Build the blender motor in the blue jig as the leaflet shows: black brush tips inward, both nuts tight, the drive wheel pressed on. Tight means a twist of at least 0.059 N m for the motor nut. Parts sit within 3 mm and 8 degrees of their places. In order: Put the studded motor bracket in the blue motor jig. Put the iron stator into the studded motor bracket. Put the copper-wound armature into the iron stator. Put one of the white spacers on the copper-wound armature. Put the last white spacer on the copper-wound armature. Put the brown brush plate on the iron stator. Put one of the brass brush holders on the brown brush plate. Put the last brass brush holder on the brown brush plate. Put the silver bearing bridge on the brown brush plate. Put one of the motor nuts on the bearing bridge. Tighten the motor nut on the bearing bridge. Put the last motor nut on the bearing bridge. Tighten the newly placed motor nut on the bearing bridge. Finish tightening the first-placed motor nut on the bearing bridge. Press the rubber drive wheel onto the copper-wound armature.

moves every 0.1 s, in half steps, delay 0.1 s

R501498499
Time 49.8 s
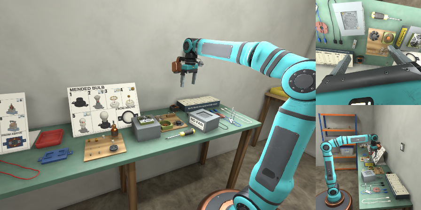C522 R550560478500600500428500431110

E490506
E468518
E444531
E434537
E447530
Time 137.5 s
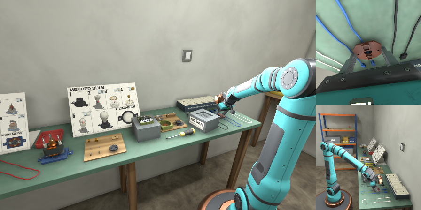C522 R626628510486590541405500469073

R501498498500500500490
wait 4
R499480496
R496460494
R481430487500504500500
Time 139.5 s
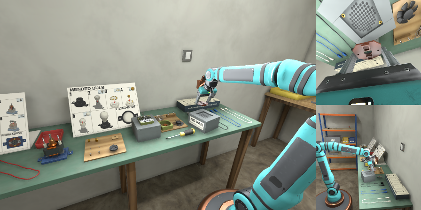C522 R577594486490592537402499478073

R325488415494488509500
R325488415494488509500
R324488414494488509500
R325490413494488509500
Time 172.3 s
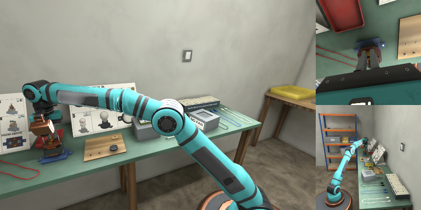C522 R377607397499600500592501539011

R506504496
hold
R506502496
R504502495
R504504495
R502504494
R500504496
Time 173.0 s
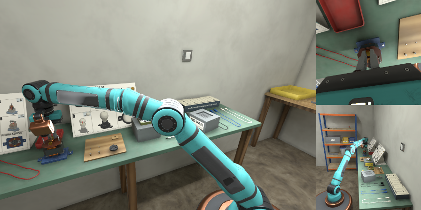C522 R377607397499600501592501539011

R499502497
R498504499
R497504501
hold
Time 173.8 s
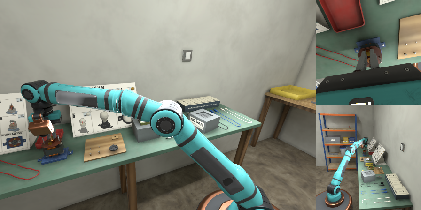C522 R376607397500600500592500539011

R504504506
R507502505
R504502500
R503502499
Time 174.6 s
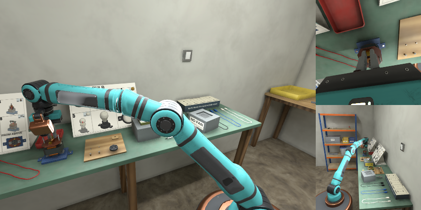C522 R376607397500600500592500539011

R506504502
R508504501
R510502502
hold
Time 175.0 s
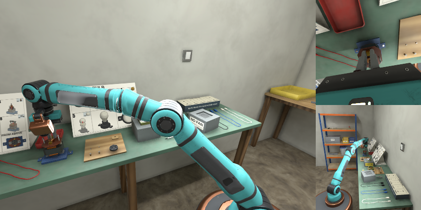C522 R376607397499600500592500539011

R511504500
hold
R513504501
hold
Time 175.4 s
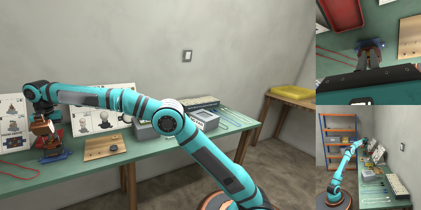C522 R377607397499600500592501539011

R511504500
R507504499502502496500
R503502499
R499502497
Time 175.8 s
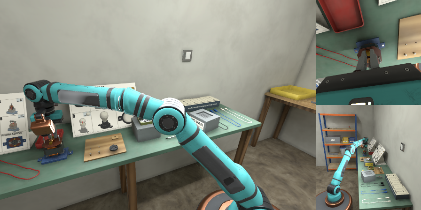C522 R377607397498600500592501539011

R496502498501502498500
R494502500501502498500
R503502499500504500500
R506504500
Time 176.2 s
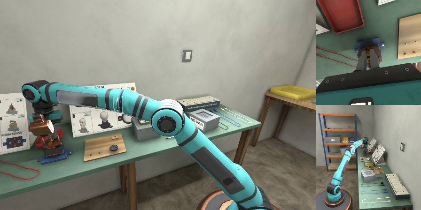C522 R377607397500600501593500538011

hold
R508506501
hold
R504504500
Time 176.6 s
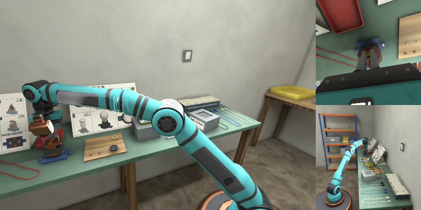C522 R377607397499600501593501537011

R503504499
R500504500501498498500
hold
hold
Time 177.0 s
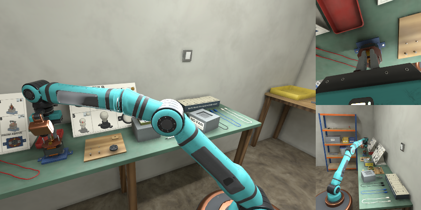C522 R377607397500600501593500537011

R501504496
hold
hold
R500504496
R500504494
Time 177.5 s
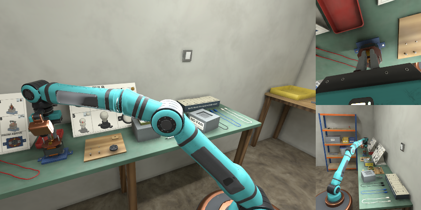C522 R377607397500600501593500537011

R499504493
R498504495
R495504496
hold
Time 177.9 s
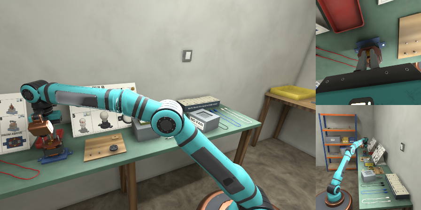C522 R377607397500600501593500538011

hold
R496504498
hold
R494504500
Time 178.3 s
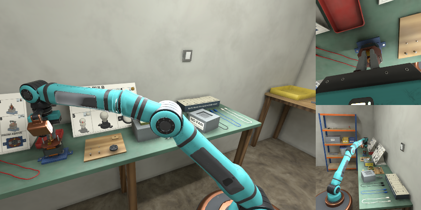C522 R376607396500600501593499538011

R495504502
hold
R498504504499500502500
R503496499500500500500
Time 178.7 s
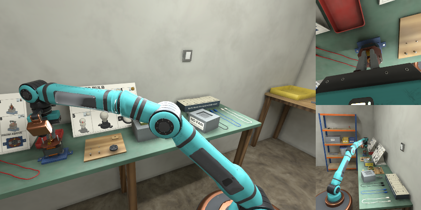C522 R376607397501600501593499538011

hold
hold
hold
hold
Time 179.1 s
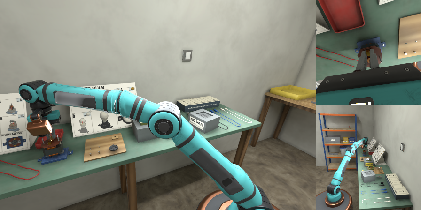C522 R376607397502600501592498538011

R504496500500500500500
hold
hold
hold
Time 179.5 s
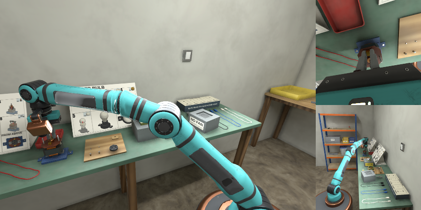C522 R376607397502600501592498538011

hold
hold
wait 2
R503496499500500500514
R502496501500500500508
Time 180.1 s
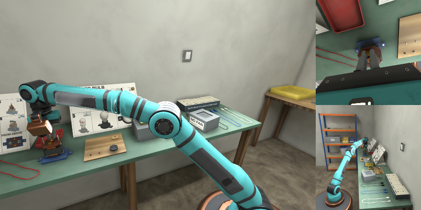C522 R376607397502600501592498538011

R500496500499500502500
hold
hold
hold
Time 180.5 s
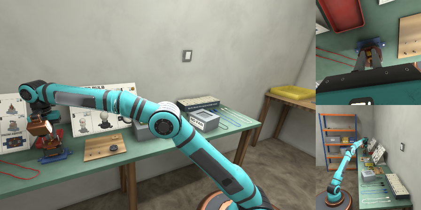C522 R376607397501600501592498538019

R503478499
R504458500
R504424500
R506400500501502503500
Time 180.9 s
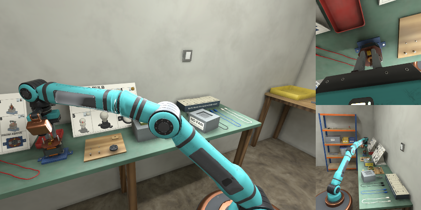C522 R376604397501600501592499538019

R518390509503514514500
R531394519505526526500
R546416531504538538500
R555440537503546546500
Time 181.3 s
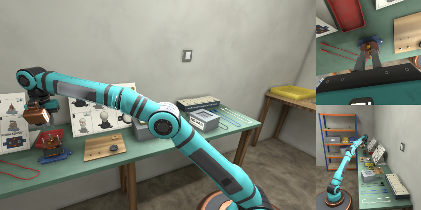C522 R378590398495600502595504531019

R559464541499552550521
R575478549495560552500
R593484559492566556500
R617490572487572547500
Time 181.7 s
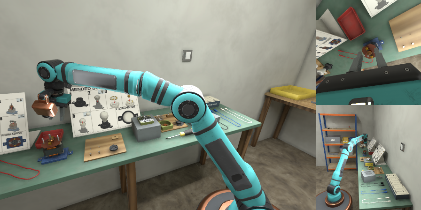C522 R385584403475597506596524510040

R641496580484574536500
R660504589480574522500
R669510593478574512500
R675512596477574507500
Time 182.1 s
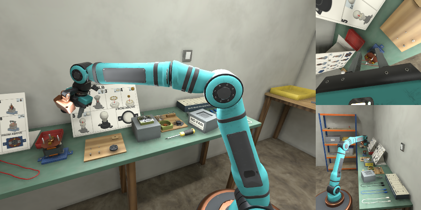C522 R403584414459590512586543473040

R675514596478572505500
R675514596479572503500
R675514595480572503500
R675514596480574505500
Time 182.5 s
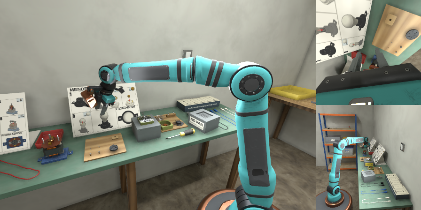C522 R428586429461590517568541439040

R676514595482574505500
R675512597482574507500
R675512596483574506500
R673512597483574508500
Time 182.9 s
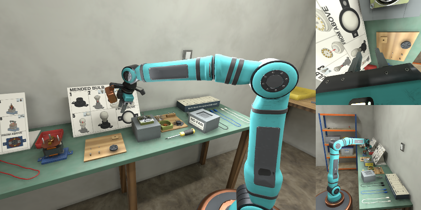C522 R453588443465591521539535415040

R674514596485574507500
R675512596486574509500
R675512596487574510500
R675512598488574512500
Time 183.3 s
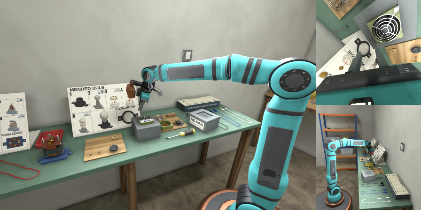C522 R478591457470592525503527404040

R675514597489574511500
R674514597490574512500
R673512597491574513500
R672512596490574514500
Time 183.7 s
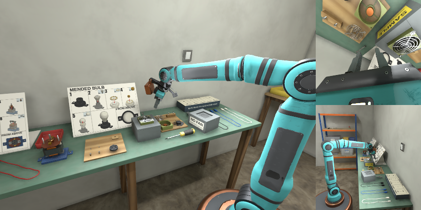C522 R504593471474592529466520408040

R673512596492574515500
R672522594491574515500
R670536592490576513500
R663560587487576509500
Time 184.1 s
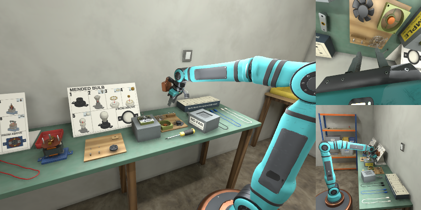C522 R532596487479592534429509430040

R653586581483576507500
R636606571482570504500
R620616560483566501500
R596606549485554499500
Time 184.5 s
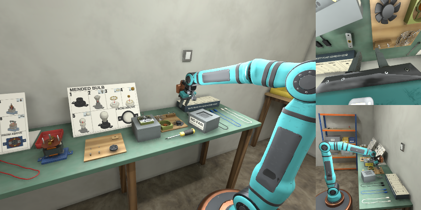C522 R552606498486593533410501457040

R573586534488544498500
R548556523490528497500
R526532512
hold
